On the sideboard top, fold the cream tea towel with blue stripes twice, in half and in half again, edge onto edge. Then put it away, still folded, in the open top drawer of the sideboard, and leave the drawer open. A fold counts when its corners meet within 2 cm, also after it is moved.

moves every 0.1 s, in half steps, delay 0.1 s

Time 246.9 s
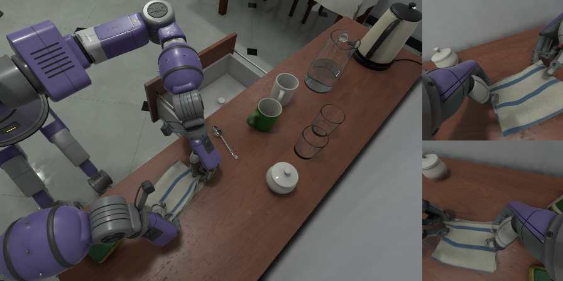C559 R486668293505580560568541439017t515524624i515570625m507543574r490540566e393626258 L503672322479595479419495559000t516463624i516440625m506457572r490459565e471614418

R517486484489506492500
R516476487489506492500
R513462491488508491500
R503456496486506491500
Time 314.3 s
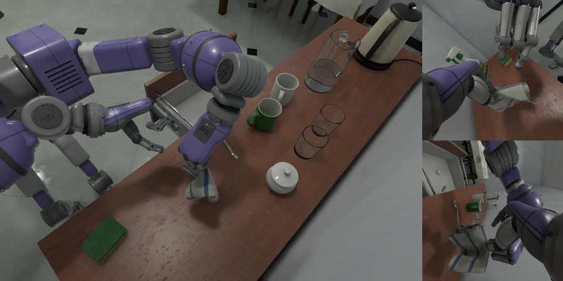C559 R487619323570565470555478581027t515517624i515576625m507544574r490540566e389590264 L503627311511599496571495570000t512465624i517450625m506455563r490457556e480608382

R539512518497520504500
R533514507499516503500
R527518499499512503500
R519520492
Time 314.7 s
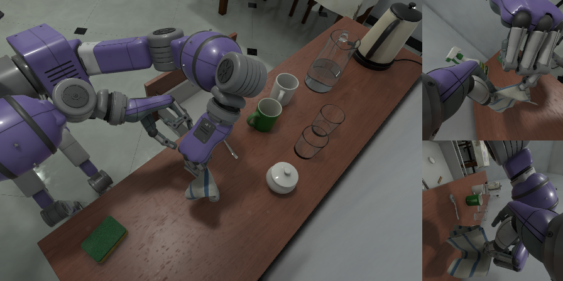C559 R493621325564567462564480574027t515517624i515576625m507544574r490540566e395591273 L503627312511599496571495570000t512465624i517450625m506455563r490457556e480608382

R514522488
R512522484
R513522482
R511522483
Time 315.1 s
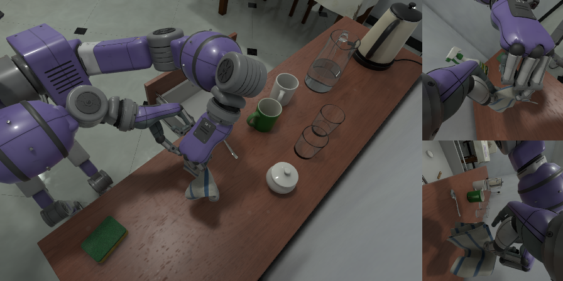C559 R497627322563567461565481573027t515517624i515576625m507544574r490540566e396594272 L503627311511599496571495571000t512465624i517450625m506455563r490457556e480608382

R510522485
R507512492
hold
R500500500
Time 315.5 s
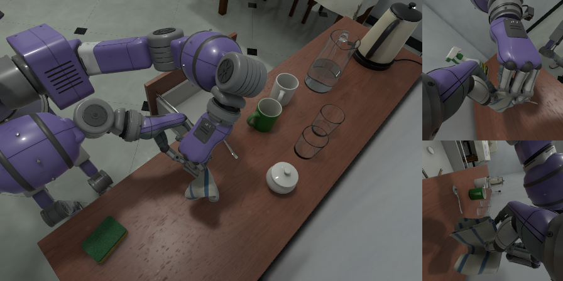C559 R498629320563567461565481573027t515517624i515576625m507544574r490540566e397596271 L503627311511599496571495571000t512465624i517450625m506455563r490457556e480608382

hold
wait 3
Rt500503500i500497500
Rt500505500i500495500
Rt500505500
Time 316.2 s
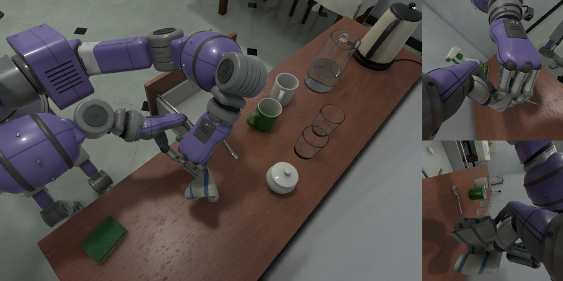C559 R498630320563567461565481573024t515520624i515574625m507544574r490540566e397596271 L503627311511599496571495571000t512465624i517450625m506455563r490457556e480608382

Rt500504500i500495500
Rt500504500i500495500
Ri500495500
Rt500504500i500495500
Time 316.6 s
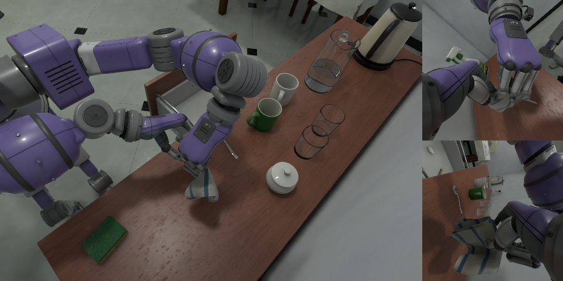C559 R498630320563567461565481573016t515525624i515568625m507544574r490540566e397596271 L503627311511599496571495570000t512465624i517450625m506455563r490457556e480608382

Rt500504500i500495500
Rt500504500i500495500
Rt500504500i500495500
Rt500504500i501495500
